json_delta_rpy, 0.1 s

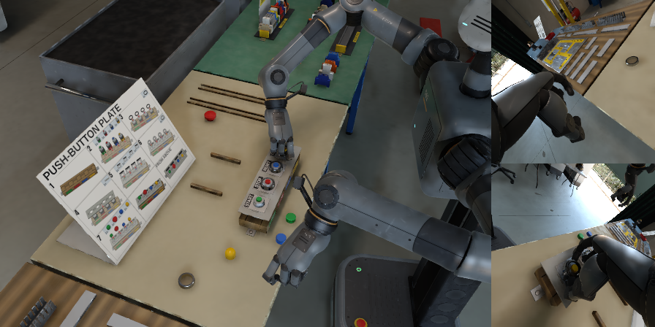R 490 -34 64, 0 1 -100, -25 97 1, 19, tips 16 22 108, 26 70 109, 6 45 63, -14 43 57. L 440 427 151, 0 1 -100, -58 -82 0, 29, tips 17 -15 108, 27 -77 109, 6 -44 75, -13 -40 67. Base. Camera 455 949 991, 10 -70 -71, -99 -14 0

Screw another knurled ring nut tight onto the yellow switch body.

{"right": {"position": {"x": -0.4, "y": -1.0, "z": -0.2}, "rotation": {"roll": 0.1, "pitch": 0.2, "yaw": -10.9}, "grip": 0.04}}
